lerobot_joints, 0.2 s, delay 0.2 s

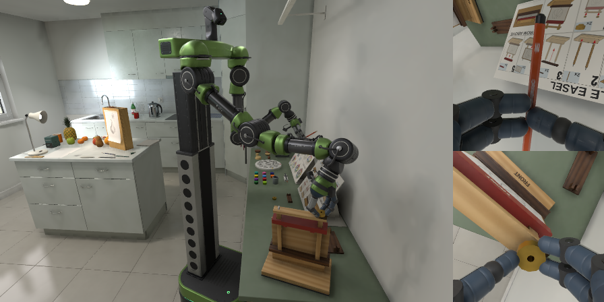R joints 13 52 43 -26 -114 -74, 681 -372 1128, -2 23 -97, 62 77 17, 17, tips 0 -17 144, 12 17 146, -12 16 145. L joints 25 -8 137 0 -95 -99, 468 300 1194, 58 -43 -69, 10 88 -47, 0, tips 0 7 128, 12 -7 130, -12 -7 130. Torso joints 829. Base. Camera 773 -1192 1618, -47 83 -32, 88 48 -3
{"right_j1.pos": 12.8, "right_j2.pos": 51.9, "right_j3.pos": 42.7, "right_j4.pos": -26.1, "right_j5.pos": -113.5, "right_j6.pos": -74.3, "right_grip.pos": 13, "right_thumb_x.pos": 0.0, "right_thumb_y.pos": -17.0, "right_thumb_z.pos": 143.7, "right_index_x.pos": 11.5, "right_index_y.pos": 17.5, "right_index_z.pos": 145.8, "right_middle_x.pos": -11.5, "right_middle_y.pos": 16.1, "right_middle_z.pos": 145.5, "left_j1.pos": 24.8, "left_j2.pos": -8.2, "left_j3.pos": 137.5, "left_j4.pos": 0.2, "left_j5.pos": -95.2, "left_j6.pos": -98.9, "left_grip.pos": 0, "left_thumb_x.pos": 0.0, "left_thumb_y.pos": 7.2, "left_thumb_z.pos": 127.6, "left_index_x.pos": 11.5, "left_index_y.pos": -6.7, "left_index_z.pos": 129.9, "left_middle_x.pos": -11.5, "left_middle_y.pos": -6.7, "left_middle_z.pos": 129.9, "t1.pos": 829.1, "forward.pos": 0.0, "left.pos": 0.0, "turn_left.pos": 0.0}

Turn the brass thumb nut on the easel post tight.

{"right_j1.pos": 12.4, "right_j2.pos": 44.2, "right_j3.pos": 58.2, "right_j4.pos": -28.5, "right_j5.pos": -103.5, "right_j6.pos": -98.6, "right_grip.pos": 19, "right_thumb_x.pos": 0.0, "right_thumb_y.pos": -21.3, "right_thumb_z.pos": 143.4, "right_index_x.pos": 11.5, "right_index_y.pos": 21.4, "right_index_z.pos": 146.3, "right_middle_x.pos": -11.5, "right_middle_y.pos": 20.2, "right_middle_z.pos": 145.8, "left_j1.pos": 24.8, "left_j2.pos": -8.3, "left_j3.pos": 137.5, "left_j4.pos": 0.2, "left_j5.pos": -95.2, "left_j6.pos": -98.9, "left_grip.pos": 0, "left_thumb_x.pos": 0.0, "left_thumb_y.pos": -1.0, "left_thumb_z.pos": 125.5, "left_index_x.pos": 11.5, "left_index_y.pos": 11.3, "left_index_z.pos": 111.5, "left_middle_x.pos": -11.5, "left_middle_y.pos": 11.2, "left_middle_z.pos": 111.9, "t1.pos": 829.0, "forward.pos": 0.0, "left.pos": 0.0, "turn_left.pos": 0.0}
